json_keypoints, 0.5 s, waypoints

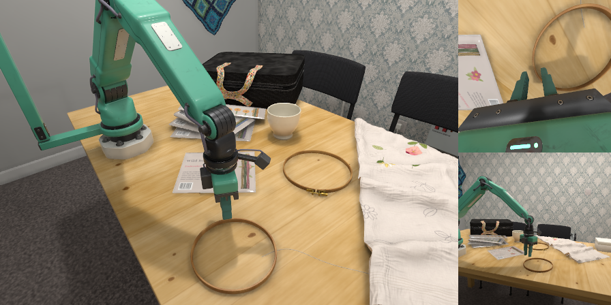R 497 126 787, 0 0 -100, 94 -34 0, 26. Camera 917 -64 1244, -75 37 -55, 48 87 -6
{"arm": {"points": [496.9, 125.7, 906.6, 475.2, 133.6, 786.6, 518.6, 117.8, 786.6]}}

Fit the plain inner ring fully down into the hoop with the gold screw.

{"arm": {"points": [496.9, 126.9, 878.4, 475.2, 134.8, 758.4, 518.5, 119.1, 758.4]}}
